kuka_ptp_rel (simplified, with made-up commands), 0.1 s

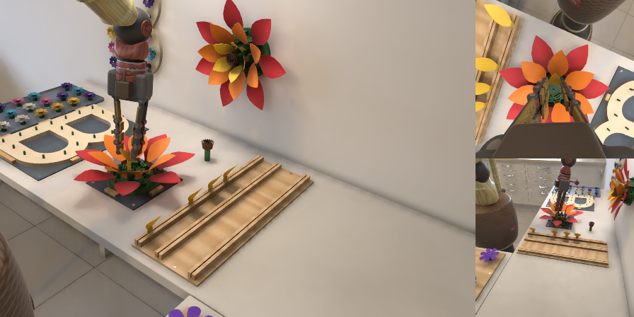R joints -16 5 44 84 -4 58 161, 512 119 102, -17 -10 -98, -60 80 2, 28. Torso joints 217. Base. Camera 53 -737 647, 59 62 -51, 74 -66 6

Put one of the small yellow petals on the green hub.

PTP_REL {A1 -0.03, A2 0.17, A3 0.05, A4 -0.08, A5 0.00, A6 -0.13, A7 0.03}
GRIP(26.8)
